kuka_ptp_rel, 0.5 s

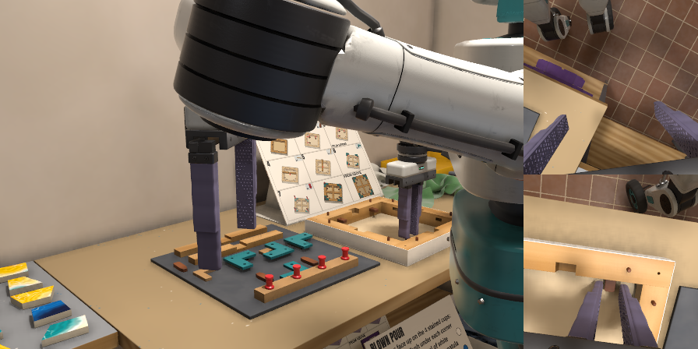R joints 77 121 -99 131 -98 71 -136, 191 -483 47, 1 0 -100, 56 83 1, 24. L joints 108 40 -89 109 107 -97 71, 405 151 241, 0 0 -100, 0 100 0, 128. Torso joints 354. Base. Camera 206 727 458, 26 -94 -23, -97 -26 -2

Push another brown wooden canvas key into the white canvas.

R: PTP_REL {A1 1.63, A2 -12.96, A3 7.06, A4 1.07, A5 2.37, A6 7.62, A7 14.22}
L: PTP_REL {A1 -0.16, A2 0.03, A3 -0.10, A4 0.10, A5 -0.18, A6 0.17, A7 0.02}
SET_torso({t1 1.6})
